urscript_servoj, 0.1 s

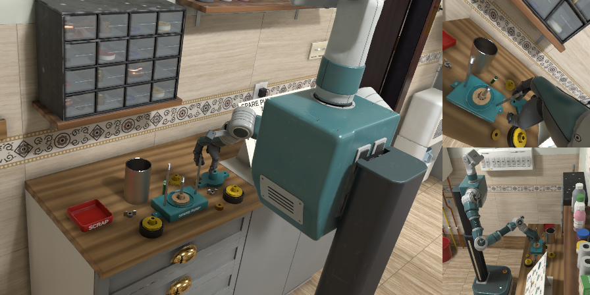R joints 25 47 -40 114 24 -73 47, 520 -183 995, 1 -2 -100, 100 0 1, 37, tips 15 22 125, 23 75 126, 6 72 126, -10 41 66, -21 39 59. Torso joints 870. Base. Camera -349 690 1721, 60 -64 -47, -66 -73 15
servoj([0.4303, 0.8130, -0.7021, 1.9810, 0.4188, -1.2719, 0.8155])
rq_move(158)
set_thumb([0.015, 0.022, 0.125])
set_index([0.023, 0.075, 0.126])
set_middle([0.006, 0.072, 0.126])
set_ring([-0.010, 0.041, 0.066])
set_little([-0.021, 0.039, 0.059])
set_torso([0.870])
set_base([0.000, 0.000, 0.0000])

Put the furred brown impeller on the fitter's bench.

servoj([0.5205, 0.6890, -0.7463, 1.9800, 0.3835, -1.4004, 0.8302])
rq_move(189)
set_thumb([0.016, 0.029, 0.123])
set_index([0.023, 0.066, 0.125])
set_middle([0.006, 0.065, 0.124])
set_ring([-0.010, 0.041, 0.064])
set_little([-0.021, 0.039, 0.057])
set_base([0.000, 0.000, 0.0011])
